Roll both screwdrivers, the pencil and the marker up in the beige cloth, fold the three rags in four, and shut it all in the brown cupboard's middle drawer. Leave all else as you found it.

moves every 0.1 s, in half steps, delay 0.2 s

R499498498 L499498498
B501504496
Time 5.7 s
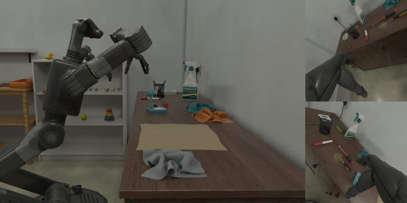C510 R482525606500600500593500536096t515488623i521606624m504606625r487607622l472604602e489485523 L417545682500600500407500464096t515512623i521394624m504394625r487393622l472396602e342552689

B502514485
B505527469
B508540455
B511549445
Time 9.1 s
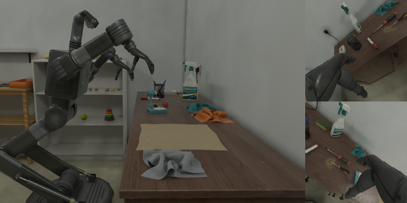C510 R490526614500600500600500504096t515488623i521606624m504606625r487607622l472604602e467476533 L453545707500600500400500496096t515512623i521394624m504394625r487393622l472396602e374543735

R499500498e495468504 Le467468487
Re493468504 Le467464487
Re495468505 Le468464488
Re495472505 Le471466487
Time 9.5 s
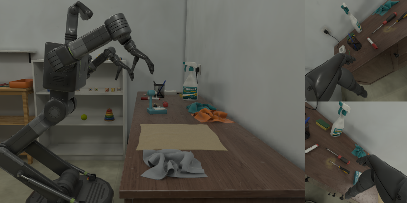C510 R490526614500600500600500504096t515488623i521606624m504606625r487607622l472604602e466470533 L453545707500600500400500496096t515512623i521394624m504394625r487393622l472396602e368537733

R499498498e497472505 L499498498e474468489
Re497476505 Le478470490
R499498498e497478505 L499496498e481474493
Re497482505 L499496498e486478494
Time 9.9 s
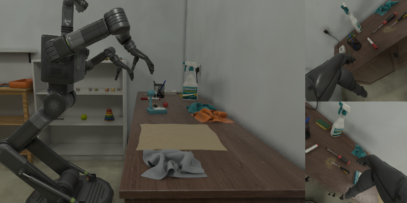C510 R489526614500600500600500504096t515488623i521606624m504606625r487607622l472604602e465465534 L453545707500600500400500496096t515512623i521394624m504394625r487393622l472396602e363530731

Re499484504 Le488482495
R499496498e499488502 Le490486495
L499496498
hold
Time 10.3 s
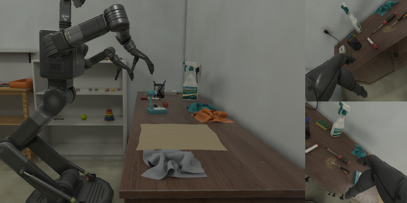C510 R489525614500600500600500504096t515488623i521606624m504606625r487607622l472604602e465462535 L453545707500600500400500496096t515512623i521394624m504394625r487393622l472396602e361526730

hold
hold
R508502500t500501500i500499500m500499500r500499500l500499500
R517508501t500506501i500494501m500493500r500493500l500495503
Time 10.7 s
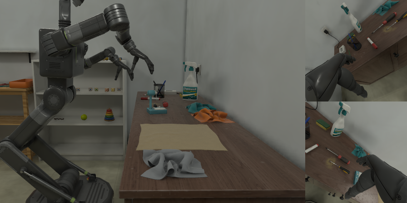C510 R489526614500600500600500504096t515488623i521606624m504606625r487607622l472604602e465461535 L453545707500600500400500496096t515512623i521394624m504394625r487393622l472396602e360526729

R535520505t500511501i500489501m500488500r500488500l500492504
R550530508t500515501i500486501m500488500r500488500
R564542513t500513500i500488500m500488500r500488500l501493503
R573548516t500512500i500489500m500488500r500488500l501494503
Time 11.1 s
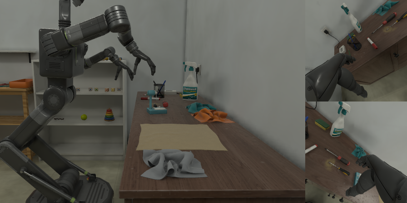C510 R495529615500600500600500504081t515499624i521594626m504595625r488595622l472597606e466464536 L453545707500600500400500496096t515512623i521394624m504394625r487393622l472396602e360526729

R578550517t500506500i500496500m500489500r500490500l500490503
R578550517t500506500i500495500m500495500r500495500l500491502
R578550517t500504500i500498500m500500499r500497500l500495500
R575550516t501517498i500491499m500498499l500499499
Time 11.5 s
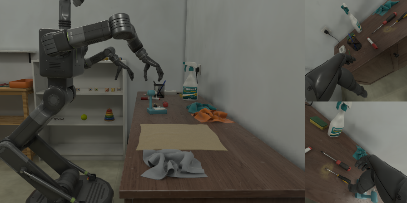C510 R511540619499600499600501504058t515511624i521584626m504583625r488583622l473583611e469472542 L453545707500600500400500496096t515512623i521394624m504394625r487393622l472396602e360526729

R566558512501502498500t500501500i500499500m500499500l499504498
R553564510t500512499i500493500m500494500l499502498
R535570507t499492501i500502501m500499501l499503498
R520566505i500502500l500497499
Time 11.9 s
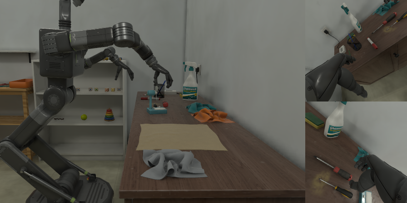C510 R523550622500600500600500503047t515518624i521580625m504581625r488582622l473583611e471481549 L453545707500600500400500496096t515512623i521394624m504394625r487393622l472396602e360526730

R511550501l500501499
R504532499m500501500
R501514498
hold
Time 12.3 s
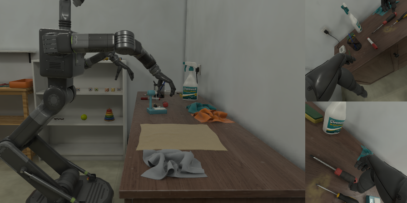C510 R526561623500600500600500503054t515512625i521581625m504581625r488582622l473583609e471488552 L453545707500600500400500496096t515512623i521394624m504394625r487393622l472396602e360526730

hold
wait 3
R499496496
hold
R499496498
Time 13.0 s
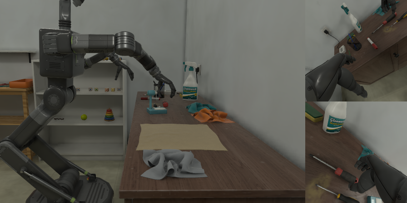C510 R526562622500600500600500503054t515512625i521581625m504581625r488582622l473584609e471489552 L453545707500600500400500496096t515512623i521394624m504394625r487393622l472396602e360526730

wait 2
R499502498
R498508501
R498518501
R499526504
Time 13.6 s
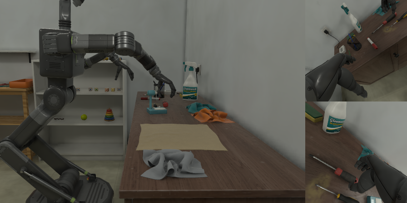C510 R526562623500600500600500503054t515512625i521581625m504581625r488582622l473584609e471489552 L453545707500600500400500496096t515512623i521394624m504394625r487393622l472396602e360526730

R499534504
R500538506500498500500
R499538504
R499532504
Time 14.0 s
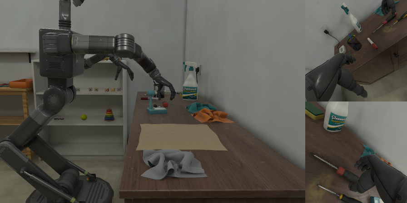C510 R526569624500600500600500503054t515512625i521581625m504581625r488582622l473584609e471493554 L453545707500600500400500496096t515512623i521394624m504394625r487393622l472396602e360526730

R499524502
R498514501
hold
hold
